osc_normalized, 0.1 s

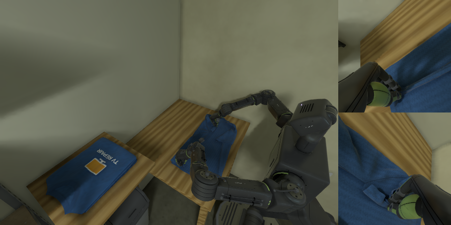R 498 -326 839, -20 -18 -96, 97 -16 -17, 0, tips 16 40 125, 22 52 126, 8 50 127, -13 47 122, -27 49 109. L 542 129 833, -7 1 -100, -100 -1 7, 0, tips 15 -40 125, 21 -52 126, 2 -49 126, -13 -47 121, -28 -49 109. Base. Camera 230 714 1745, 46 -65 -60, -83 -56 -2

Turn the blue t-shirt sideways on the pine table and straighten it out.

[0.000, 0.000, 0.000, 0.000, 0.000, 0.000, 1.00, 0.000, 0.000, 0.000, 0.000, 0.000, 0.000, 0.000, 0.000, 0.000, 0.000, 0.000, 0.000, 0.000, 0.000, 0.000, -0.014, 0.002, -0.006, -0.001, 0.021, -0.001, 1.00, 0.000, 0.000, 0.000, 0.000, 0.000, 0.000, 0.000, 0.000, 0.000, 0.000, 0.000, 0.000, 0.000, 0.000, 0.000, 0.000, 0.000, 0.000]
